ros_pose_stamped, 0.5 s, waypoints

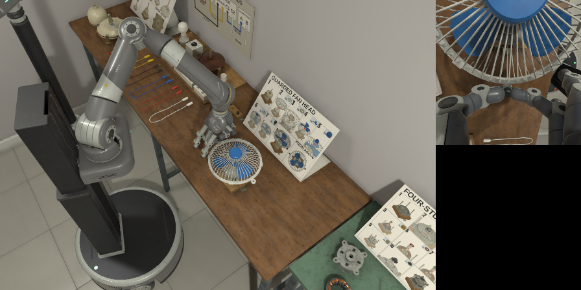R 524 -7 152, -5 -2 -100, -94 -35 5, 8, tips 0 -18 157, 30 95 176, 0 13 159, -30 95 176. Base. Camera 291 -921 1388, 15 58 -80, 97 -25 0
pose: {position: {x: 0.5240, y: -0.0071, z: 0.1524}, orientation: {x: 0.820, y: -0.572, z: -0.014, w: 0.020}}
gripper: {position: 0.0082}
thumb: {thumb_x: 0.0000, thumb_y: -0.0180, thumb_z: 0.1572}
index: {index_x: 0.0303, index_y: 0.0946, index_z: 0.1763}
middle: {middle_x: 0.0000, middle_y: 0.0134, middle_z: 0.1593}
ring: {ring_x: -0.0303, ring_y: 0.0946, ring_z: 0.1760}
base: {forward: 0.0000, left: 0.0000, turn_left: 0.000}

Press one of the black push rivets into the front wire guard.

pose: {position: {x: 0.5242, y: -0.0072, z: 0.1414}, orientation: {x: 0.820, y: -0.572, z: -0.014, w: 0.021}}
gripper: {position: 0.0000}
thumb: {thumb_x: 0.0000, thumb_y: -0.0105, thumb_z: 0.1534}
index: {index_x: 0.0303, index_y: 0.0954, index_z: 0.1764}
middle: {middle_x: 0.0000, middle_y: 0.0009, middle_z: 0.1529}
ring: {ring_x: -0.0303, ring_y: 0.0943, ring_z: 0.1762}
base: {forward: 0.0001, left: 0.0000, turn_left: 0.000}
